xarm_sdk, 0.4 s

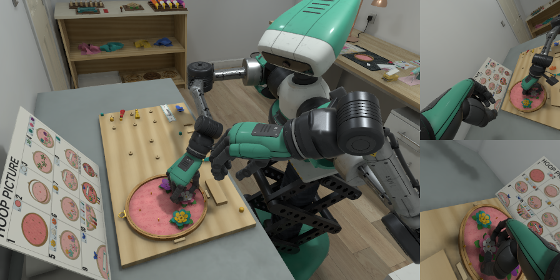R 493 174 852, 0 0 -100, 81 58 0, 16, tips 17 24 107, 17 66 108, 7 45 67, -10 42 59, -21 41 53. L 440 382 1157, 20 -16 -97, -77 59 -26, 12, tips 15 -33 125, 21 -60 125, 4 -60 126, -12 -61 122, -28 -63 109. Base. Camera 583 724 1504, -21 -76 -61, -97 22 6
right.set_servo_cartesian([493.1, 174.0, 851.9, 179.9, 0.0, 125.6])
right.set_gripper_position(143)
right.move_thumb(16.8, 24.1, 106.6)
right.move_index(17.3, 66.0, 107.7)
right.move_middle(6.7, 44.6, 66.5)
right.move_ring(-10.1, 41.8, 58.8)
right.move_little(-21.2, 40.5, 53.3)
left.set_servo_cartesian([440.0, 382.5, 1156.6, -165.1, -0.5, -127.6])
left.set_gripper_position(106)
left.move_thumb(14.7, -33.3, 124.7)
left.move_index(21.0, -60.1, 125.3)
left.move_middle(4.1, -60.3, 125.6)
left.move_ring(-12.5, -61.1, 121.8)
left.move_little(-27.5, -63.0, 109.3)
base.move(0.0, 0.0, 0.0)

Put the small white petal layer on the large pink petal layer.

right.set_servo_cartesian([493.4, 174.2, 852.4, 179.9, 0.0, 125.6])
right.set_gripper_position(173)
right.move_thumb(16.8, 21.3, 106.6)
right.move_index(17.3, 68.6, 107.7)
right.move_middle(6.7, 44.6, 66.6)
right.move_ring(-10.3, 42.2, 58.3)
right.move_little(-20.7, 40.5, 53.5)
left.set_servo_cartesian([440.0, 382.4, 1156.6, -165.1, -0.5, -127.6])
left.set_gripper_position(107)
left.move_thumb(14.6, -32.9, 124.6)
left.move_index(21.0, -60.1, 125.6)
left.move_middle(4.1, -60.5, 125.7)
left.move_ring(-12.5, -60.8, 121.8)
left.move_little(-27.3, -63.4, 109.3)
base.move(-0.1, -0.1, 0.0)
